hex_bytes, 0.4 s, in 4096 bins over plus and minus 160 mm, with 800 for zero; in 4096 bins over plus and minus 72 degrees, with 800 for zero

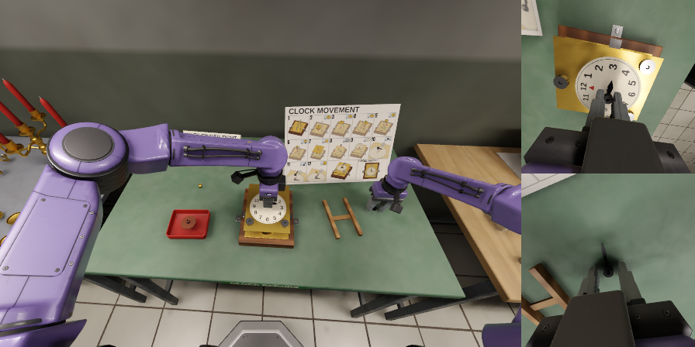R 423 682 410, 0 100 0, 100 0 -7, 34. L 23 571 365, 0 100 0, -6 0 -100, 15. Base. Head 0 50. Camera 696, 0 77 64, 100 0 0

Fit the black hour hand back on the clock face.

800800800800800800A448028048D3800800800FFF800800800800800
